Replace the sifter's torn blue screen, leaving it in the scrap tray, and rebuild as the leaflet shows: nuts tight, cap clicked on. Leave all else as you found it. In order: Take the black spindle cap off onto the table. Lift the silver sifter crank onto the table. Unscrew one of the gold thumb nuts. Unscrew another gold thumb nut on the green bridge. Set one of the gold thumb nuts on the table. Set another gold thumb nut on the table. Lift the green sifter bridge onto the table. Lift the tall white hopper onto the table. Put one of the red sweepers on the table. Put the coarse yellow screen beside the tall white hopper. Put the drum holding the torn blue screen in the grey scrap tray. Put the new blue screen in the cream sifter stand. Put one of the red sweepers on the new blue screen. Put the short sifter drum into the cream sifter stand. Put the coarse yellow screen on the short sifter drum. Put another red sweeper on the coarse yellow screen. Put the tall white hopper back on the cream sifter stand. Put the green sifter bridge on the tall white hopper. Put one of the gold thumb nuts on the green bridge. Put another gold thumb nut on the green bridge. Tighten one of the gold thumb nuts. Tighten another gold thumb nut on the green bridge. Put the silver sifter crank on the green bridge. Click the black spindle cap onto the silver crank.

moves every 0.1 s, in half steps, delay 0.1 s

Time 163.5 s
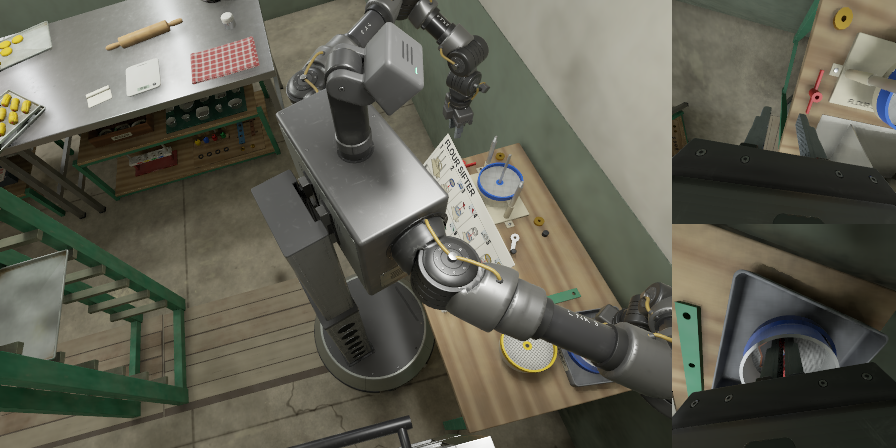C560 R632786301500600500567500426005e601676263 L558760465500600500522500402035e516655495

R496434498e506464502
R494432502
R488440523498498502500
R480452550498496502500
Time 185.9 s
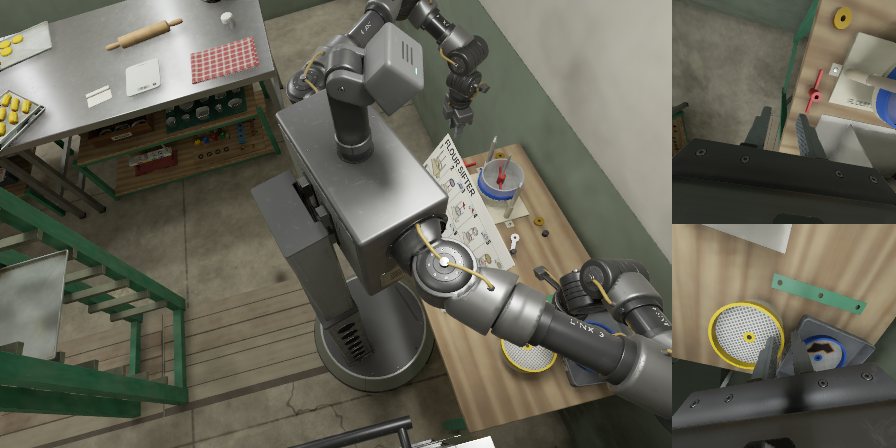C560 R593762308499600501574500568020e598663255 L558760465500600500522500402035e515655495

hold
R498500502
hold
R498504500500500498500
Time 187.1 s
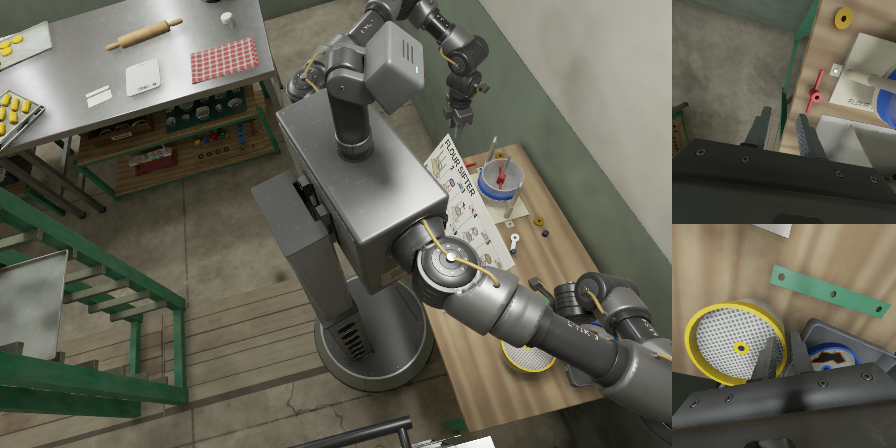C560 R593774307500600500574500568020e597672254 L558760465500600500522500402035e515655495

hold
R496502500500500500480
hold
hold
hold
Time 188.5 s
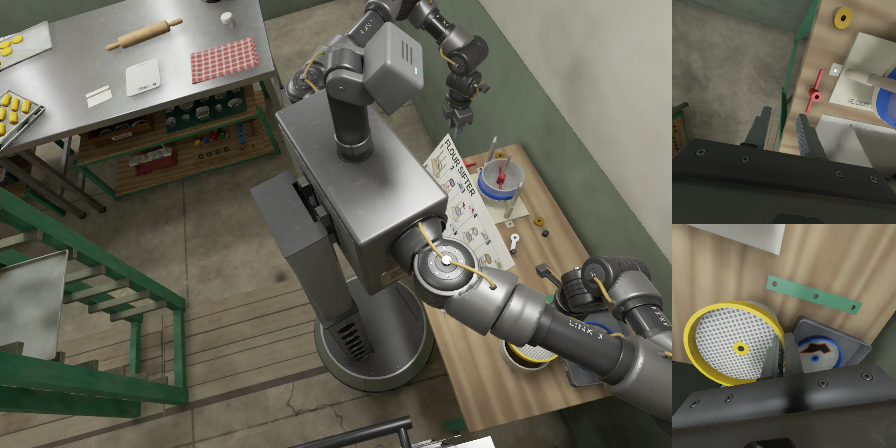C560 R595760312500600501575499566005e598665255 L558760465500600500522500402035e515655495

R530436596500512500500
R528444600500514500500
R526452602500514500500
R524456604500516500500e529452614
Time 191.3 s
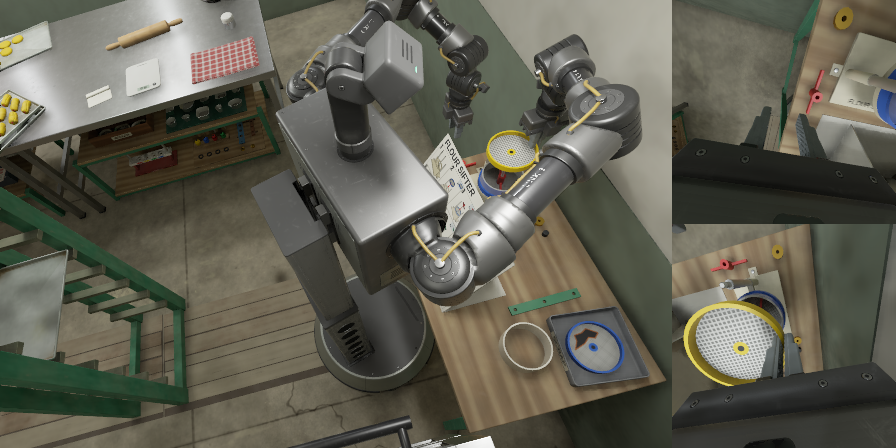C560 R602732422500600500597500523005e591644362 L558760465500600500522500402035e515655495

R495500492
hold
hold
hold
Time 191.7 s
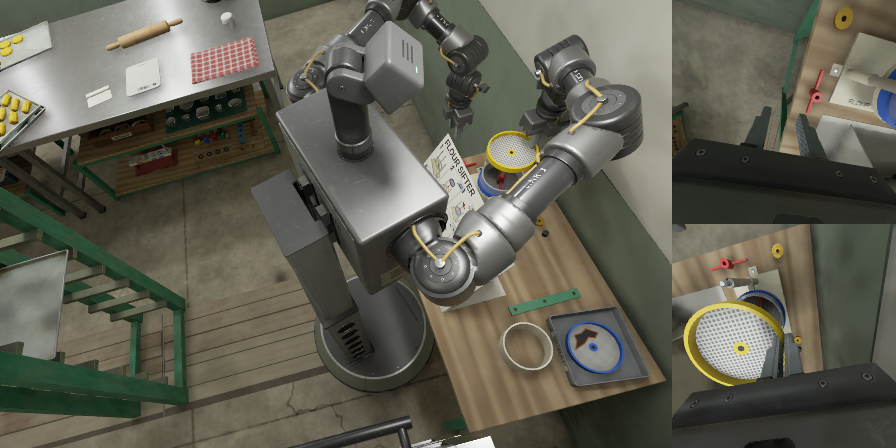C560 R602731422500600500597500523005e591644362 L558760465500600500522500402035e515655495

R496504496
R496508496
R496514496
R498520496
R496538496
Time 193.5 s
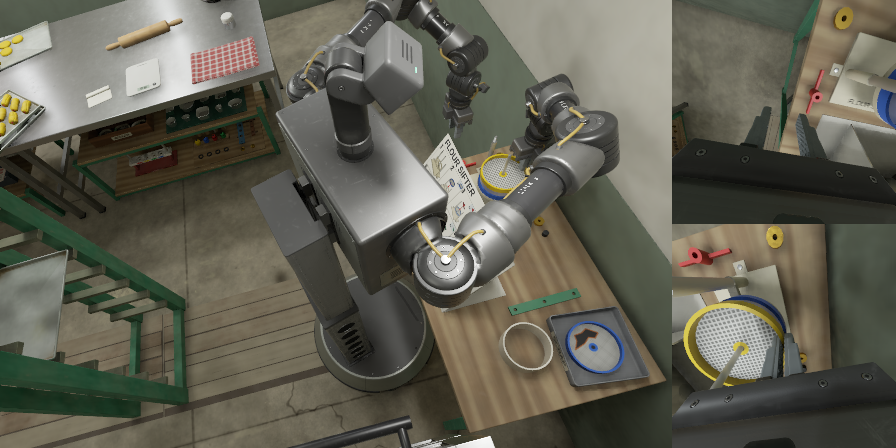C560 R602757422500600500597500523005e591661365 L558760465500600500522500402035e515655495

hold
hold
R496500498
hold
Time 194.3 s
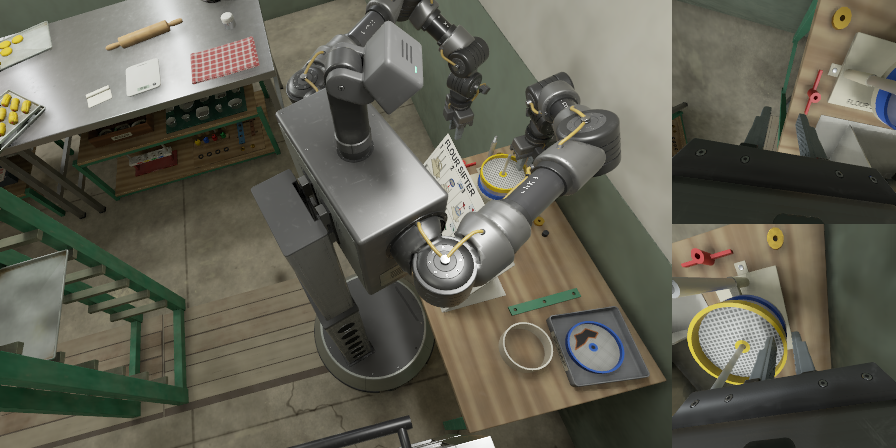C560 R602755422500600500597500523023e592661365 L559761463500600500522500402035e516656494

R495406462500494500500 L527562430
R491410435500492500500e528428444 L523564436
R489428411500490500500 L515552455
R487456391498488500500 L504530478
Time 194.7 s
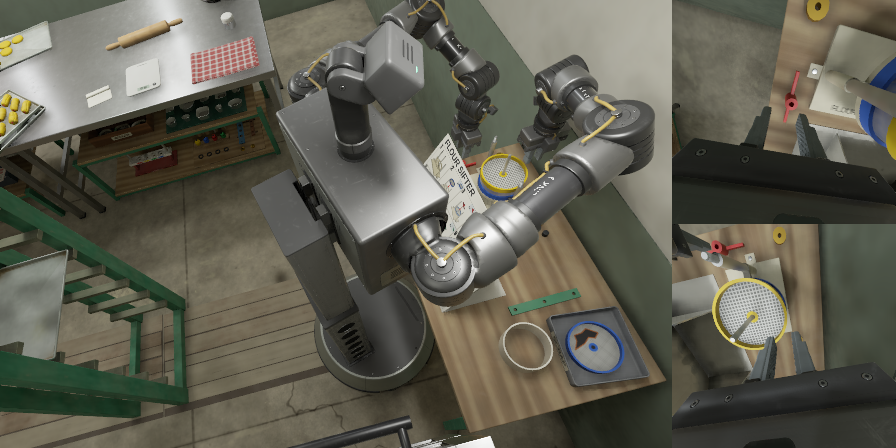C560 R602738414501600501596499527023e596648357 L564772451500600500522500402035e526664486

R485478383498486502500
R485500379498486502500
R487512379498484502500
R487522379498484500500e529506405
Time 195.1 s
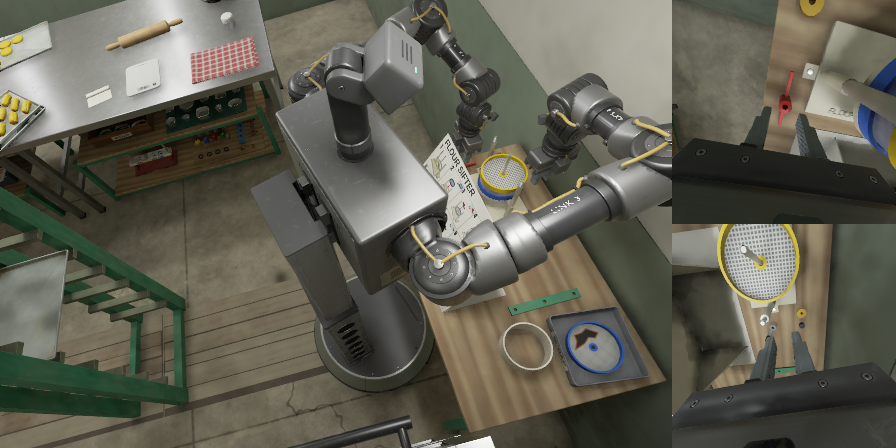C560 R599734392501600501594499535023e604641336 L564774450500600500522500402035e528668484

R487528379498484500500e523510408
R485532381500484500500
R485536383500482502500
R485540385498482502500
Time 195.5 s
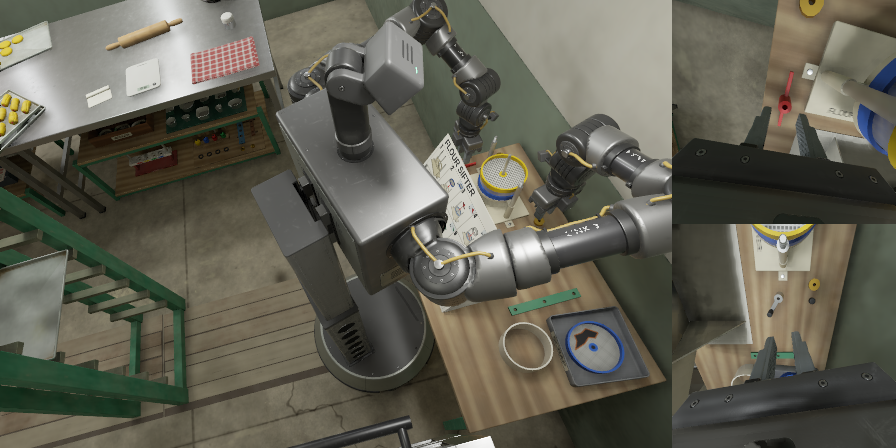C560 R597739369501600501589499546023e609642317 L564774450500600500522500402035e528668484

R487544387498482500500
R487548387498484500500
R487548389500484500500e495536406
R487548391500484500500
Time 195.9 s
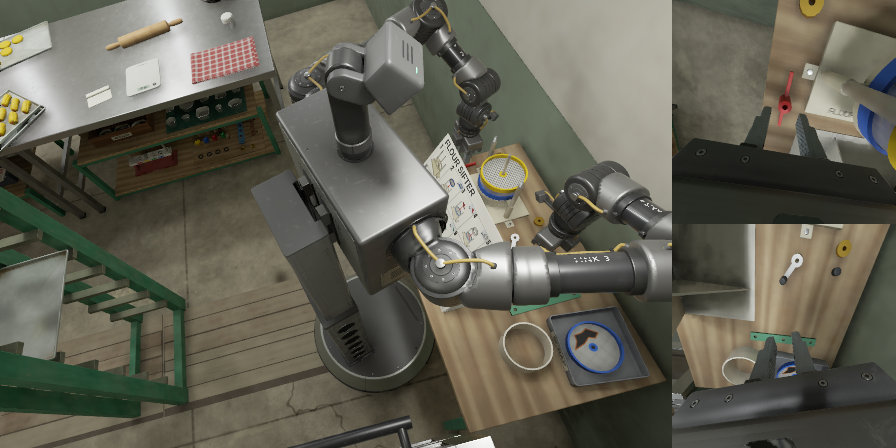C560 R596747346500600500583500556023e611649297 L565774450500600500522500402035e528668484

R485552389500484500500
R485554391498486500500
R488556393498488500500
R488556397500490498500e460556395
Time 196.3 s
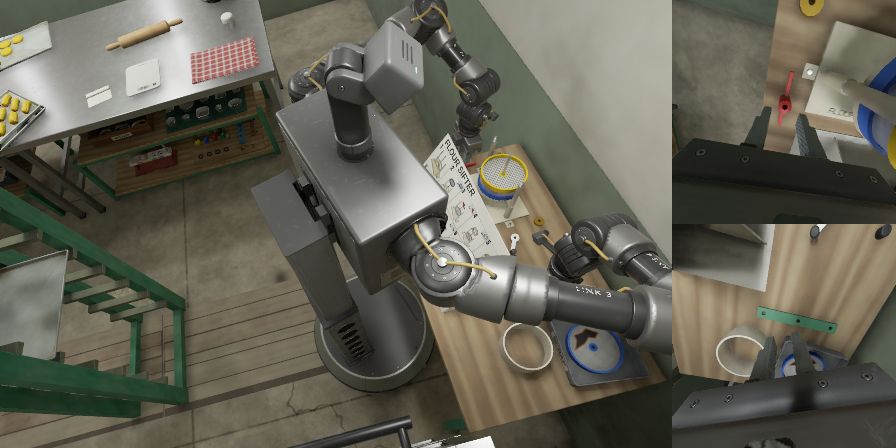C560 R594757325500600500577500564023e607657276 L564774450500600500522500402035e528668484

R489556405500492498500e454554405
R490548423
R494536446
R496520472500498500500
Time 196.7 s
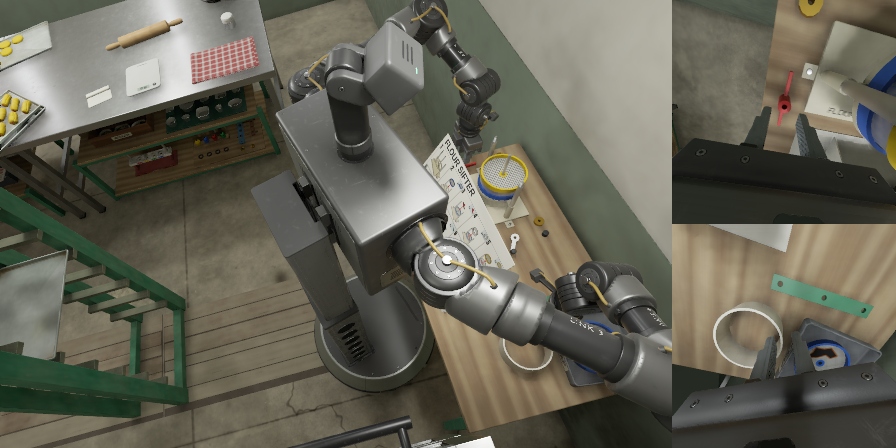C560 R592767308500600500574500568023e598666256 L564774449500600500522500402035e528668484

R497508492 L498502502
hold
hold
hold
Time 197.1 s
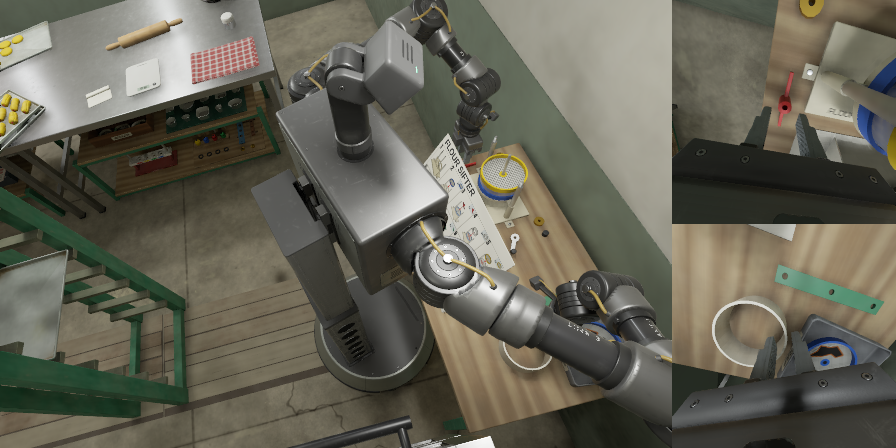C560 R592769306500600500573500568023e596668252 L565774450500600500522500402035e528667484

hold
hold
R498500502
hold
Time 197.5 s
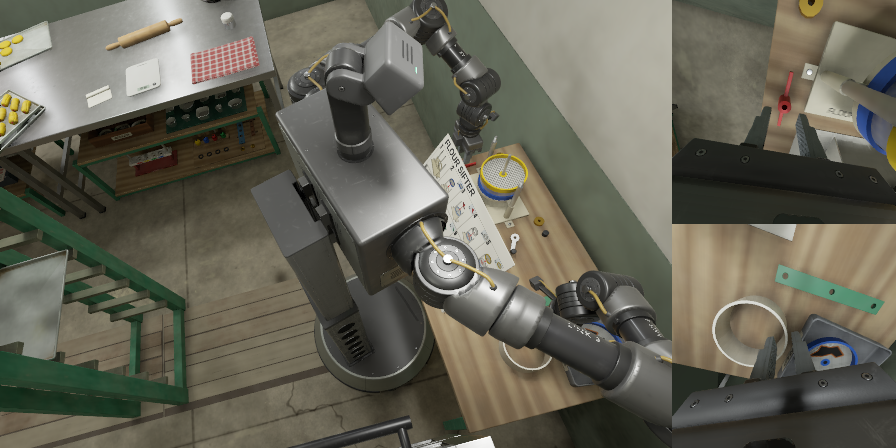C560 R592769306500600500573500568023e596668252 L565774450500600500522500402035e528667484

hold
hold
L496522498e511514487
L498542498
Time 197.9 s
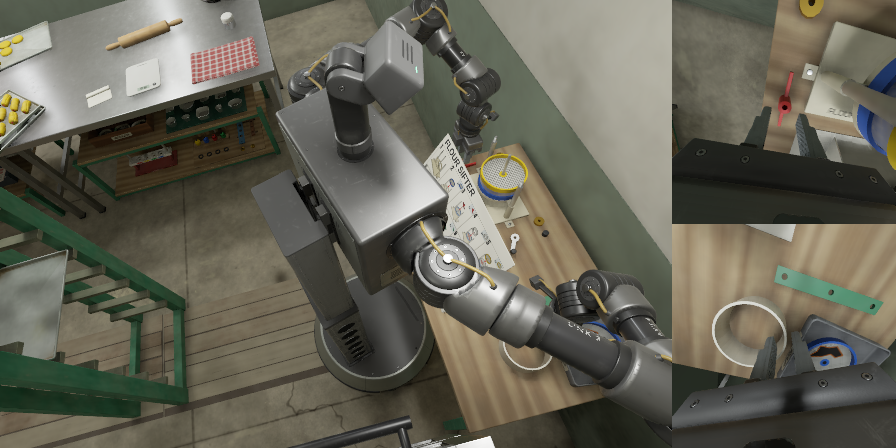C560 R592769306500600500573500568023e596668253 L565774450500600500522500402035e528667484

L498552500500498500500
L498546500
L496536500
L496520500
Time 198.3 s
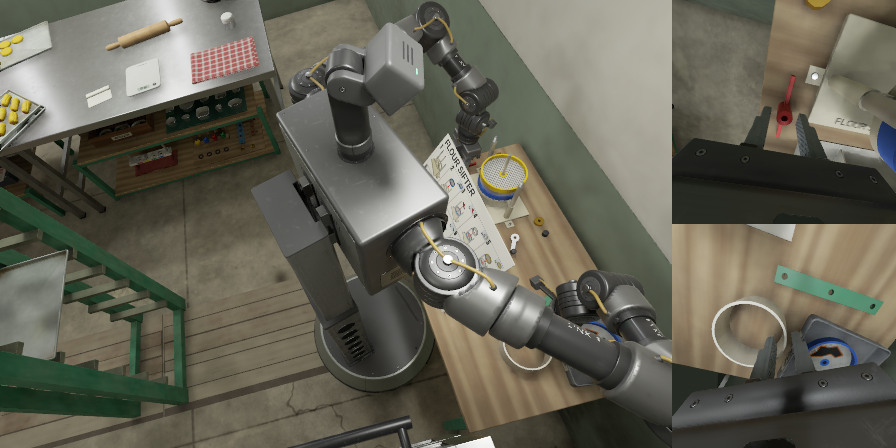C560 R592769306500600500573500568023e596668253 L565783450500600500523500403035e529673482

L496510500
L496504498500500498464
hold
hold
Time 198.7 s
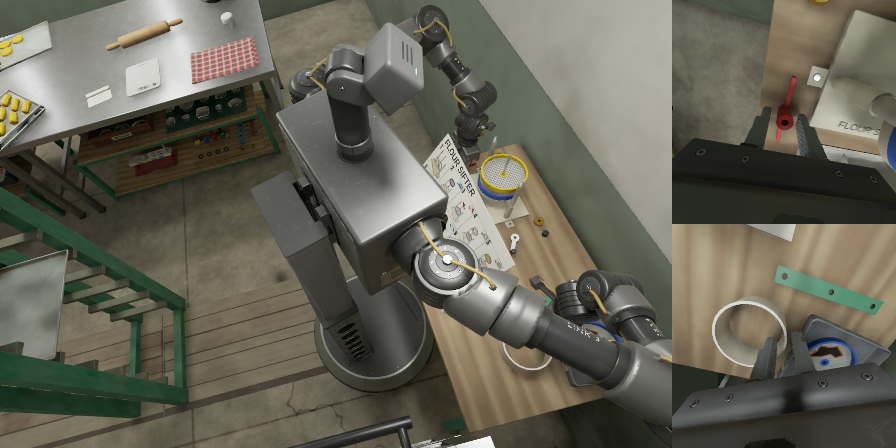C560 R592769306500600500573500568023e596668253 L565785450500600500523500403033e529675481

L498500500
hold
hold
L498496500
L496474500
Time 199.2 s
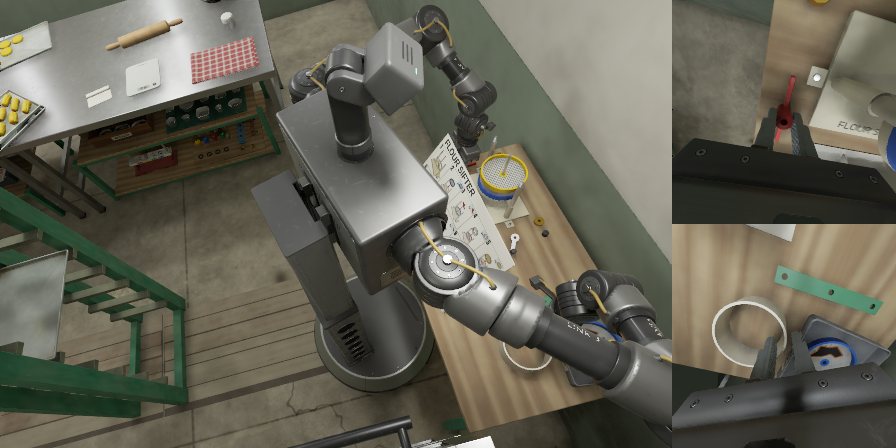C560 R592769306500600500573500568023e596668253 L565785450500600500523500403020e529675482

L496448500
R496500500 L496422498
L496406498500494502500
L500392496500476502500
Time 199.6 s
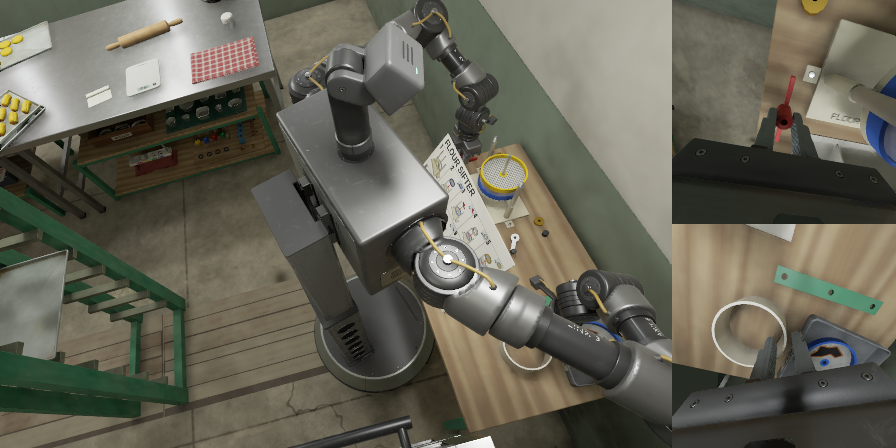C560 R592769306500600500573500568023e596668253 L565776450501600500523500403020e528669483

L502386494500456502500e498426498
L505386488500438500500
L511392481500428500500
L514404473500422500500
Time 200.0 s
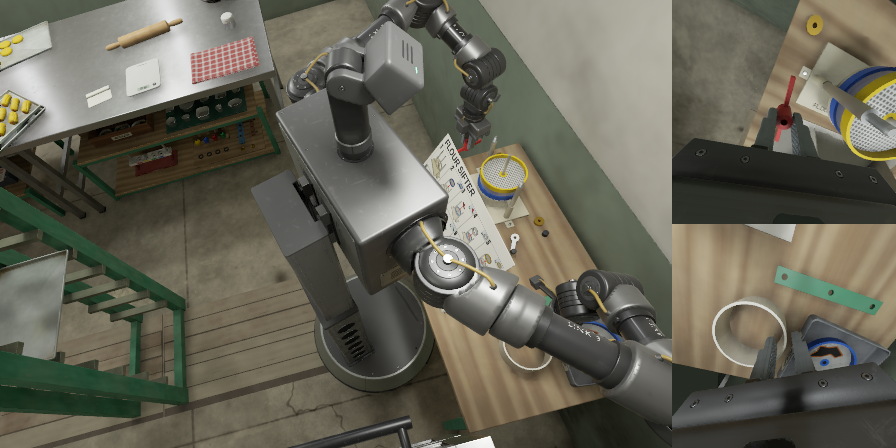C560 R592769306500600500573500568023e596668253 L566754449501600500547500412020e526654485

L517414467500422502500e516454471
L525424460500420502500e523448458
L530430451500420500500e528450448
L538440441500420500500e535454435
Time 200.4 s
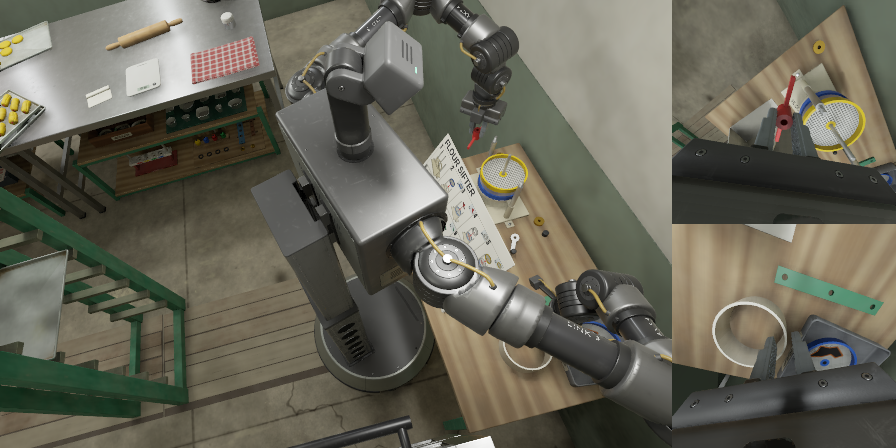C560 R592769306500600500573500568023e596668253 L569737443500600500585500448020e527643481

L545450430500422500500e540464427
L554466420500426500500e550484416
R498502500 L555482413500434500500e553498408
L546502426500452498500e544502416
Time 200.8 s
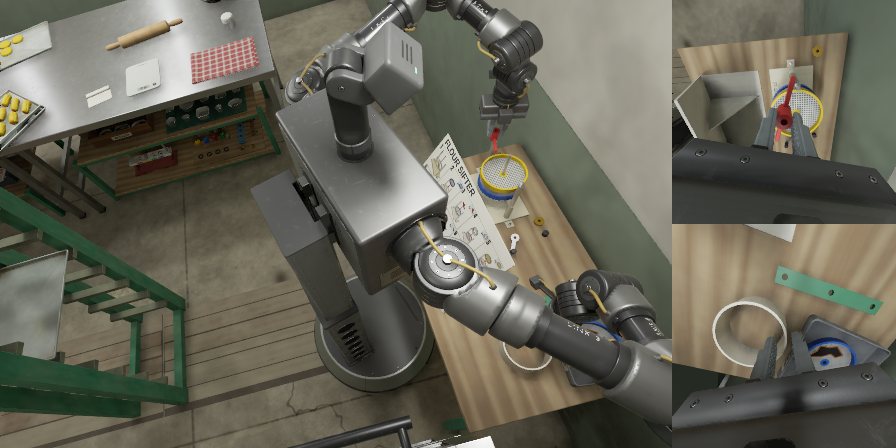C560 R592769306500600500573500568023e596668253 L579726430500600500600500498020e534635468

L534514447500470498500e533508435
L516518475500486498500
L502514494
L496510502
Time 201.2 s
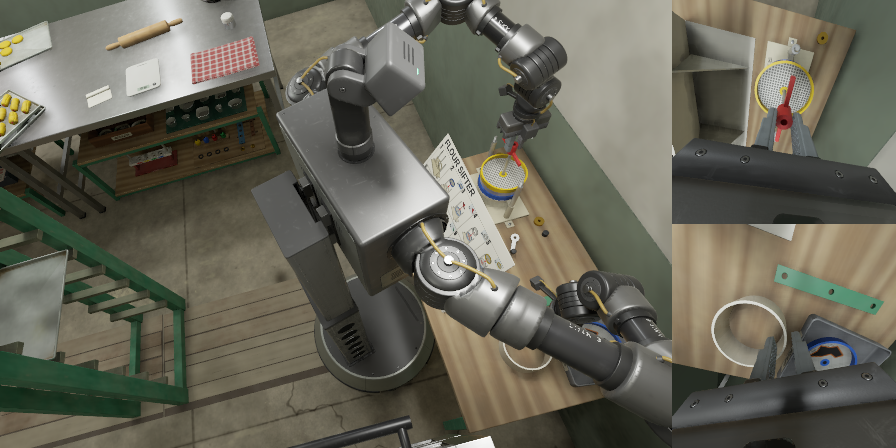C560 R592769306500600500573500568023e596668253 L587727418500600501598500522020e541635455

hold
hold
hold
hold
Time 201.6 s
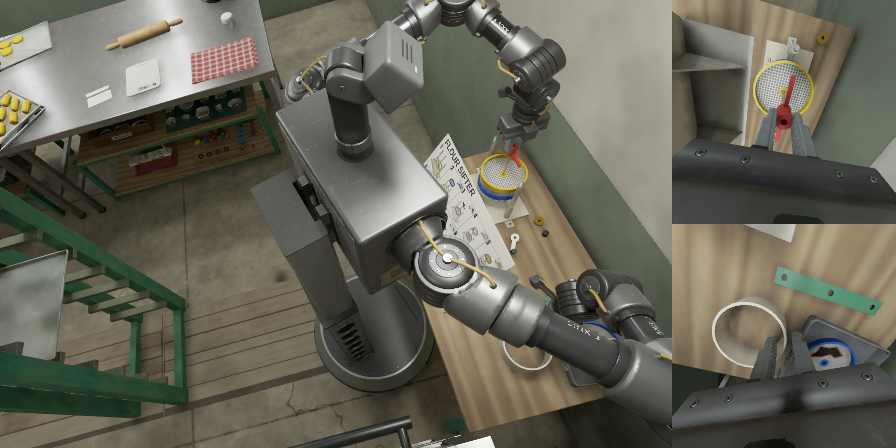C560 R592769306500600500573500568023e596668253 L587729419500600500597500522020e541636455

hold
R496520500 L494502500
R498540500 L494506502
R498552500e505542518 L496512502
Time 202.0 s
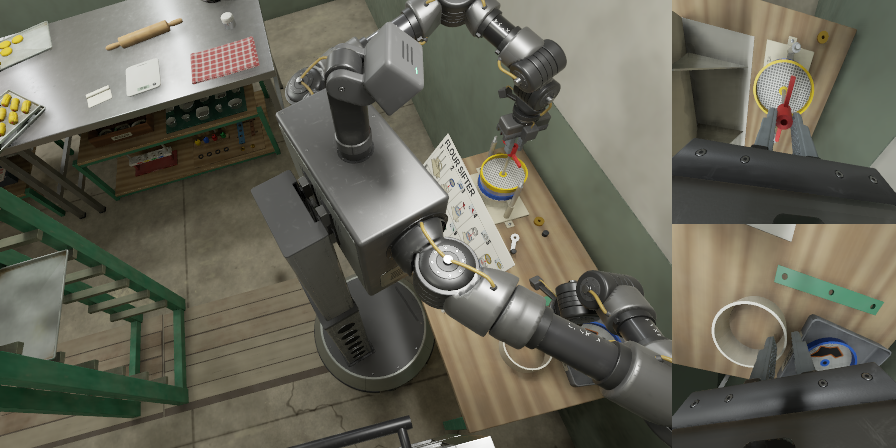C560 R592770306500600500573500568023e596668253 L587729418500600501598499522020e541636455

R498548500 L498518500
R498534500 L498536498
R498520500 L496556498
L496576500
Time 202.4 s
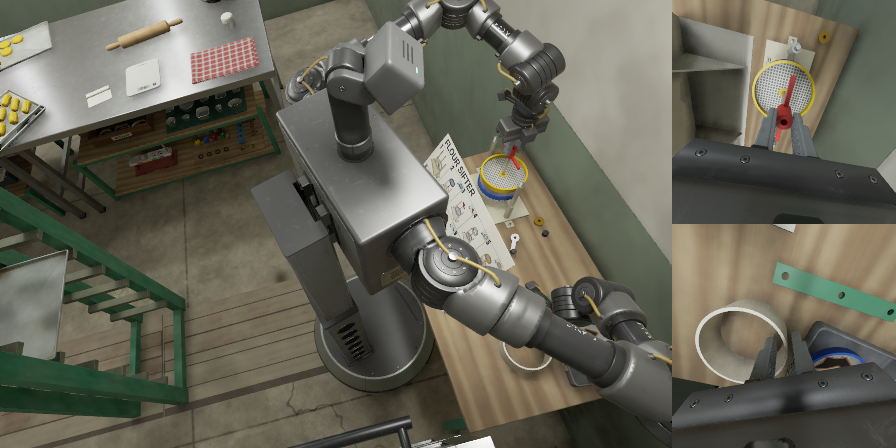C560 R592779306500600500573500568023e596675254 L587732418500600501598500522020e542639455

L496584500
R500502500 L496578500
L496566500
L496544500
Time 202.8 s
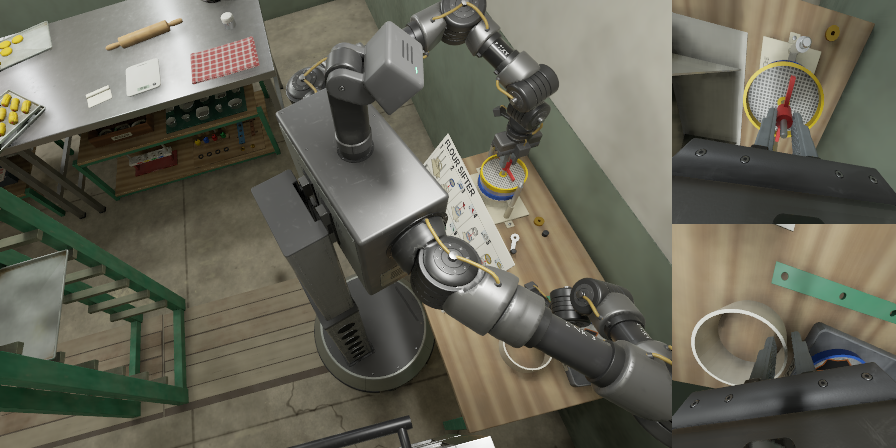C560 R592780306500600500573500568023e596675254 L587747418500600500598500522020e544650455

L496524498
L496510500
hold
hold
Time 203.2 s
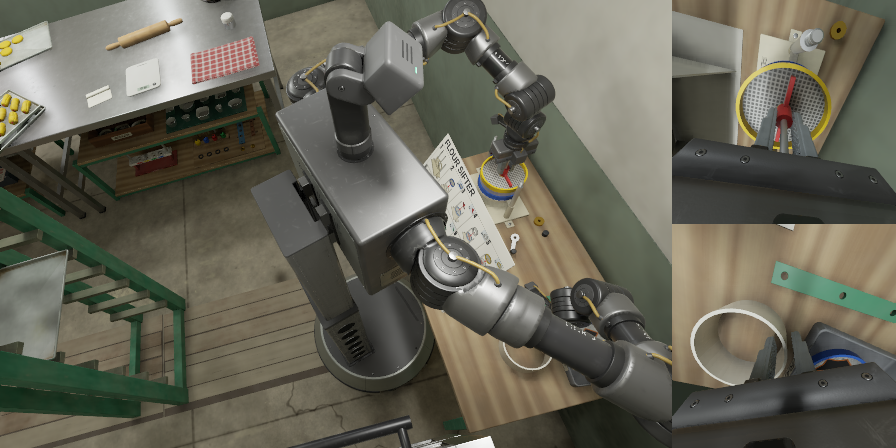C560 R592780306500600500573500568023e596675254 L587753418500600501598500522020e545654454

R496502500500500500478 L496502500500498500515
hold
hold
R498500500
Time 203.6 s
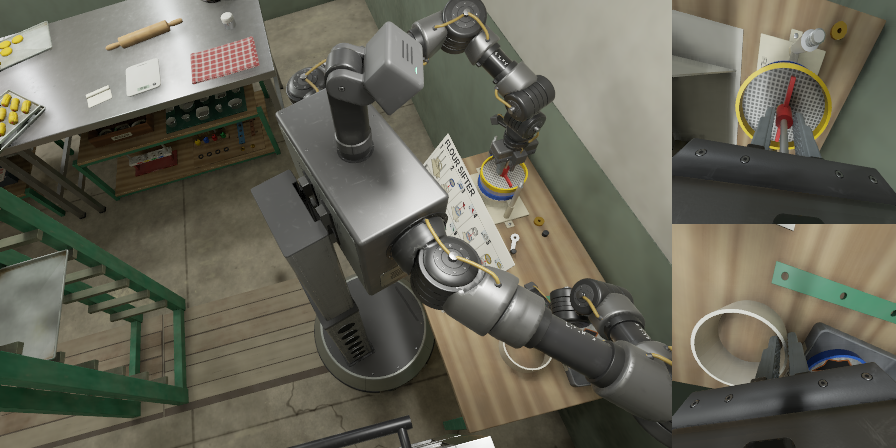C560 R592780306500600500573500568006e596675254 L587753418500600500597500523033e545654454

hold
hold
R498496500 L496496500
R498474504 L496476500e500484496
R501448510500502500500 L496452500e496466498
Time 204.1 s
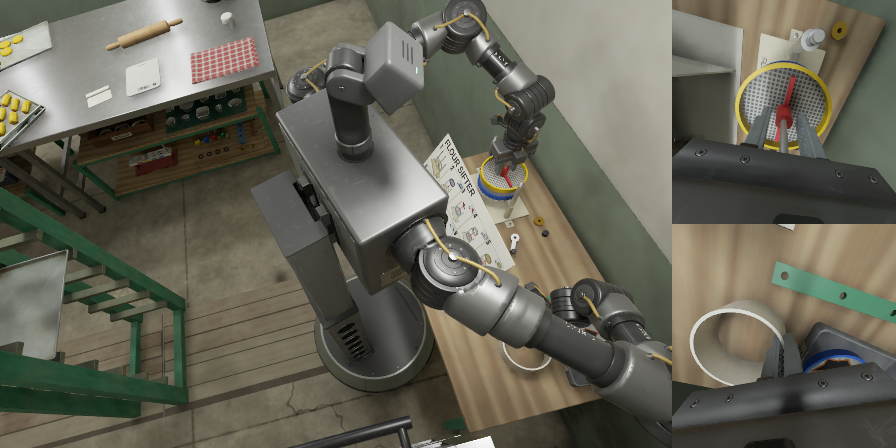C560 R592780306500600500573500568004e596675254 L587753418500600500597500523035e545654454

R508424531498506500500 L494422504500494500500e490450505
R516410551498508502500 L495404512500486500504e485440509
R524408572498508502500 L498402532500480500500e479440518
R527416584498510502500 L500416552498476500500e476450526
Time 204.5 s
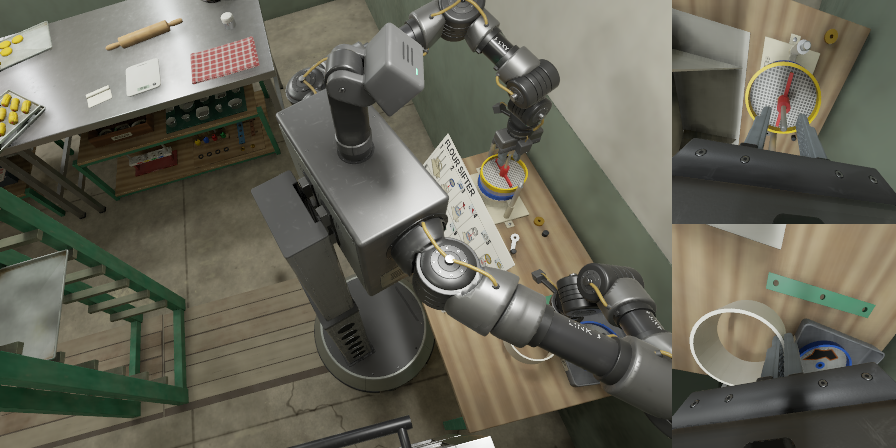C560 R594767311500600500575500566004e599668257 L587740419501600501596499527036e543644456

R525422592498512502500 L500444574498472502500
R524428596498512502500 L501472590500468500500
R524432598498514502500e532436608 L500504602500464500500
R522436599498514504500e525430610 L500526606500462500500
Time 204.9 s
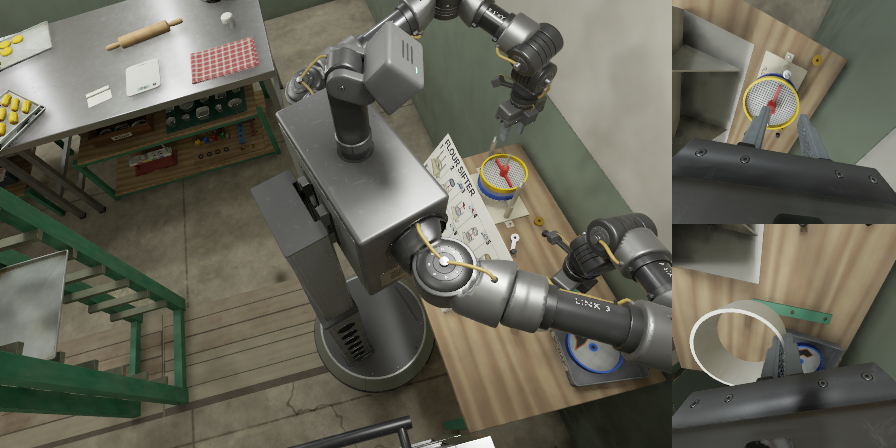C560 R600751328498600500580502560004e606658272 L588727432500600500590500544039e537637464

R522436601498516502500 L500546604500462500500
R518440605500516502500e510448606 L502556600500462500500
R516442605500516502500e504448606 L501564594500464500500
R514444605500516504500e498452606 L501568592502466500500
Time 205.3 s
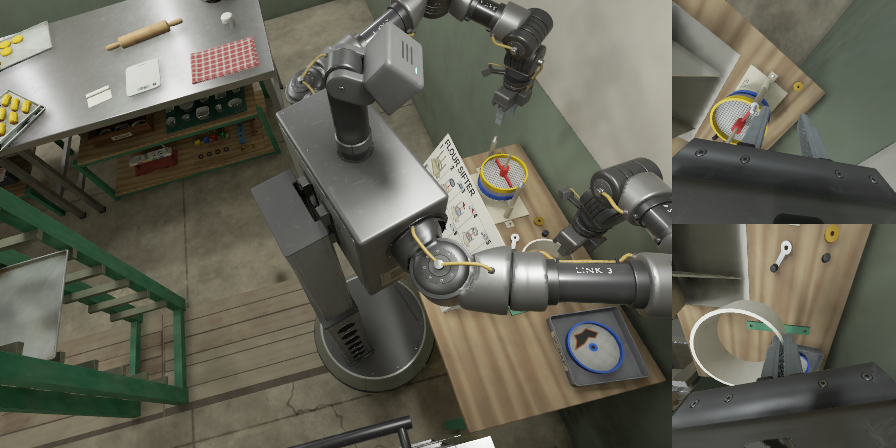C560 R605739348496600499586504551004e609646292 L589734452500600500575500566039e533643474

R510446608498516504500 L501572588502468500500
R506450608498516502500 L500574582502472500500
R503452610498516502500e477460618 L500570572500478498500
R501454610498516502500e469460619 L497562558500484498500
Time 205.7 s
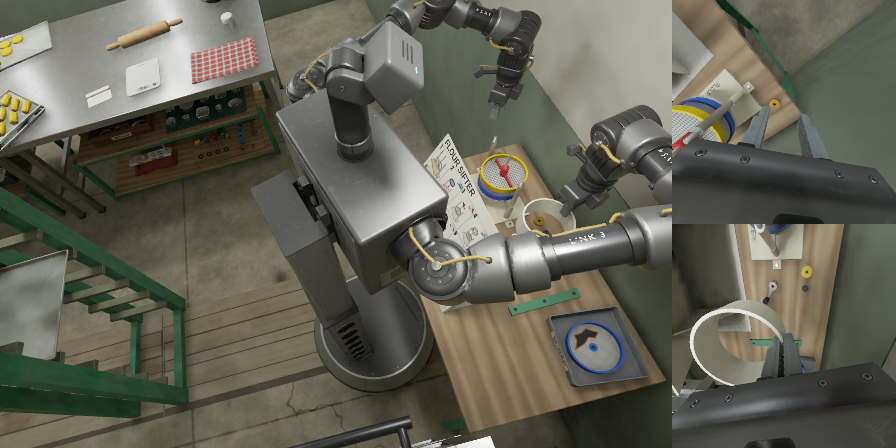C560 R608728369494600498591506541004e608637311 L590748470499600500559500581039e532654478

R499454612498514502500 L497550536
R493456613500514502500 L495540516
R487462611500512502500 L496524502
R483468612500512502500e442488625
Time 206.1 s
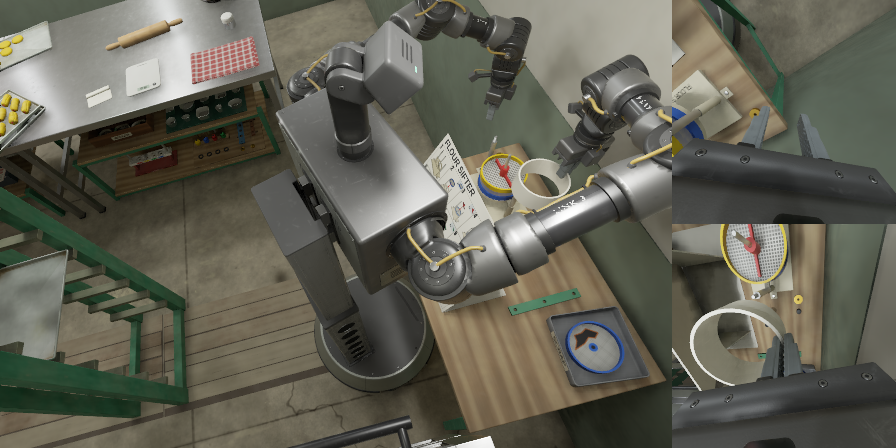C560 R608719391492600498594509532004e602630332 L590758479500600499553501585039e532662479

R475480612498510500500e430494632
R470490609498510500500e428510626
R467512587
R475536560500504500500
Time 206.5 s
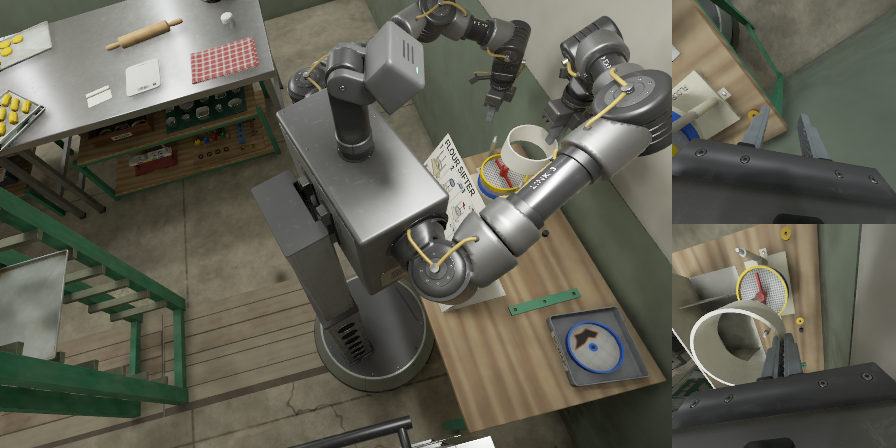C560 R604714413490599497596510524004e590628355 L590760479500600500554500584039e532663479

R484564527
R492584505502502500500
R496596494
R498596494
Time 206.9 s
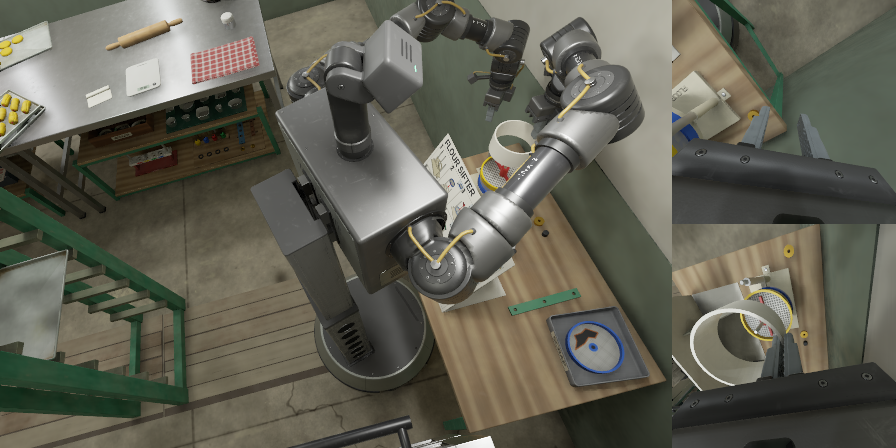C560 R601724422490599497597510523004e587637364 L590760479500600500554500584039e532663479

R496582496
R494564498
R496540496
R496524494
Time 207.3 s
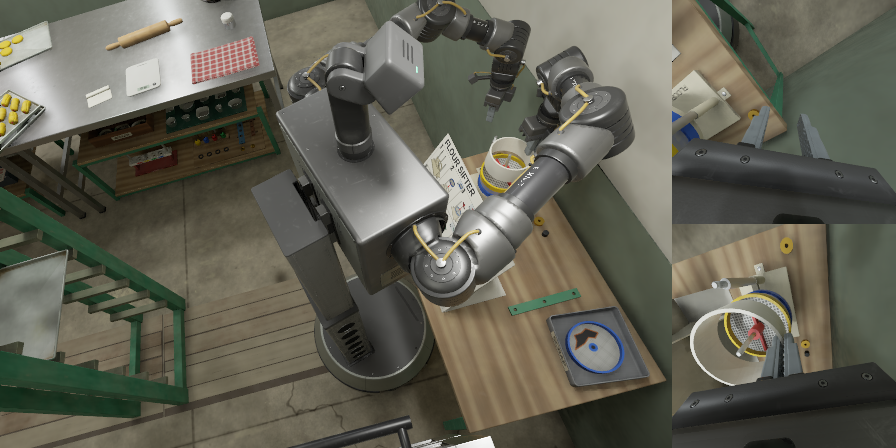C560 R601740422490599498597510522004e590648365 L590760479500600500554500584039e532663479

hold
R496504494
hold
hold
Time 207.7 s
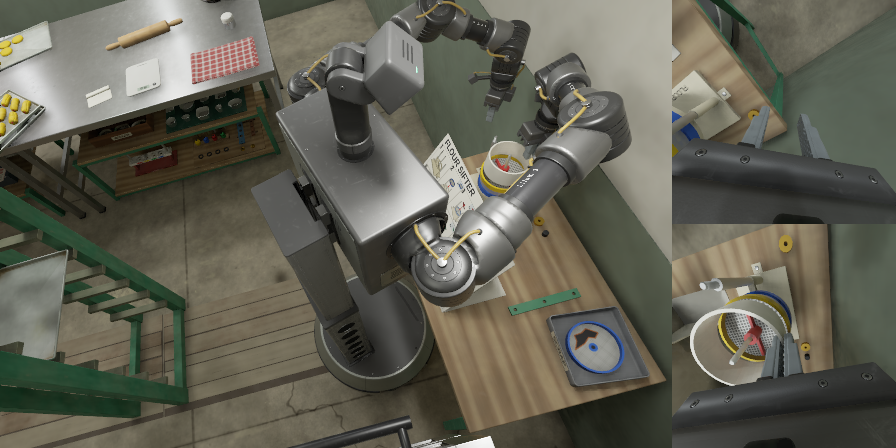C560 R601743422490599498597510522004e590650366 L590760479500600500554500584039e532663479

hold
hold
R496500494
R495500492
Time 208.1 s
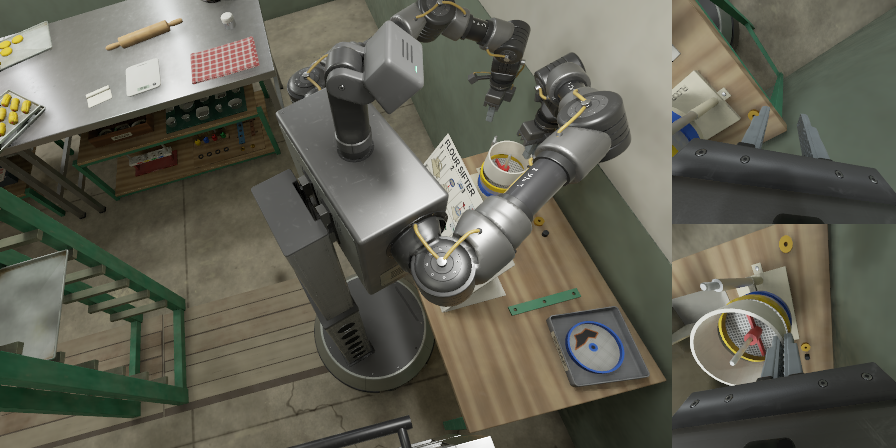C560 R601743422490599498597510522004e590650366 L590760479500600500554500584039e532663479

hold
hold
hold
R496510496
R496518496
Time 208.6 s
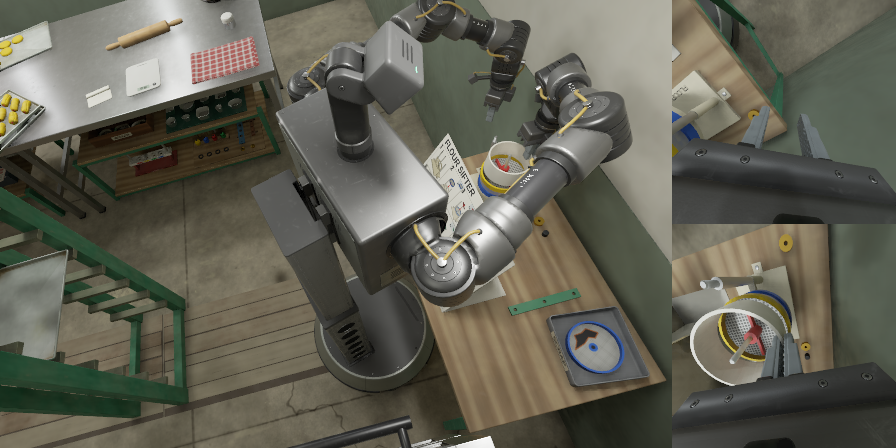C560 R601743422490599498597510522004e590650365 L590760479500600500554500584039e532663479

R500520496
R504514496
R502512496
R498512496500500498500
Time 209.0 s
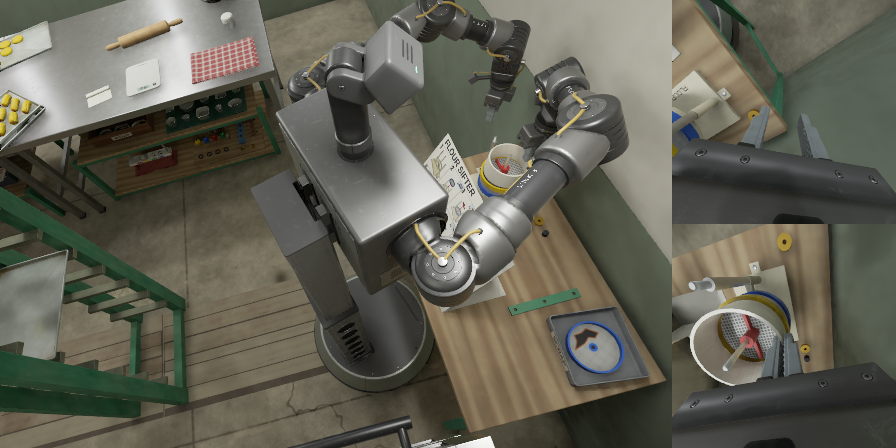C560 R602746422490599498597510523004e590652366 L590760479500600500554500584039e532663479

R496512496502500494500
R494508494501500490500
R492506495503502486500
R490502495503500486500
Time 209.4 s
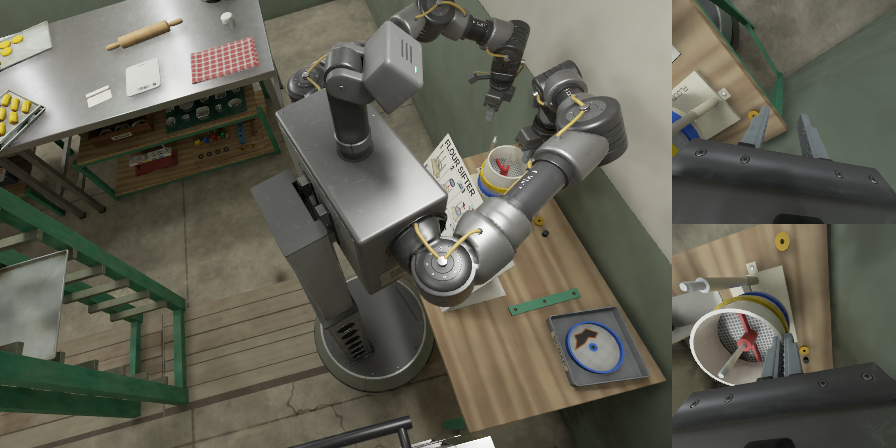C560 R602748422493600499597507523004e590653365 L590760479500600500554500584039e532663479

hold
R494502496500500498500
hold
hold
R496504498500500500518
